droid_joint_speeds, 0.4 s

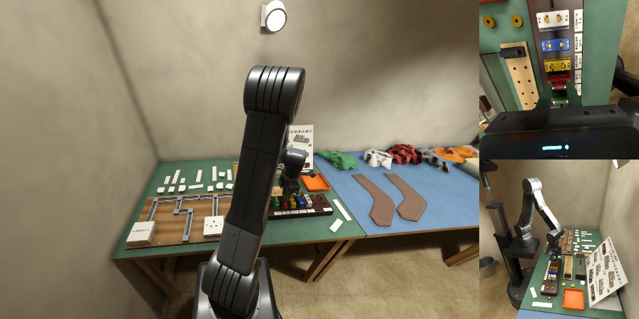R joints 29 34 100 0 46 60, 401 -261 101, 0 0 -100, -100 -2 0, 28. Torso joints 469. Base. Camera -82 -8 704, 79 -6 -61, -7 -100 0

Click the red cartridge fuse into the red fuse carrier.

[0.00, 0.05, 0.02, 0.00, -0.07, 0.00, 0.84, 0.000, 0.000, 0.000, 0.000]
